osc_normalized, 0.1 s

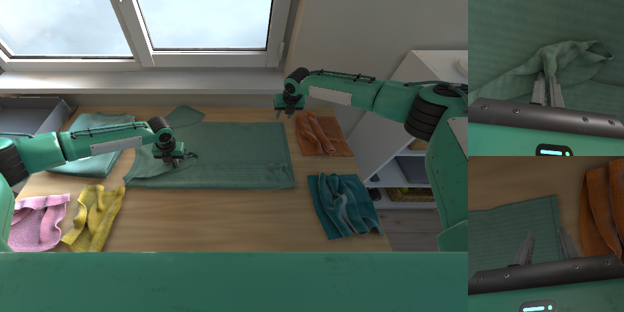R 770 -215 864, 26 0 -97, 0 -100 0, 40. L 577 243 773, 1 0 -100, 0 -100 0, 5. Base. Head 0 54. Camera 129 0 1461, 58 0 -81, 0 -100 0

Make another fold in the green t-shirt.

[0.000, 0.000, 0.000, 0.000, 0.000, 0.000, 0.28, 0.014, 0.006, 0.025, 0.000, 0.028, 0.000, 0.92, 0.000, 0.000, 0.000, 0.000, 0.000]
